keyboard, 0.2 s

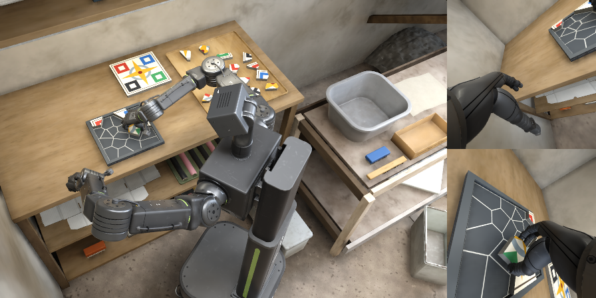R -284 1440 1157, 5 96 26, -98 0 18, 46, tips 13 9 104, 21 68 105, 5 67 105, -9 35 47, -18 34 43. L -416 1381 822, 0 100 1, 78 0 -63, 79, tips 13 7 104, 20 -85 106, 5 -85 105, -8 -34 55, -18 -33 50. Base. Camera 1492, 5 80 59, 100 -6 0

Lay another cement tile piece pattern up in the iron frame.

R> x15 L> x1
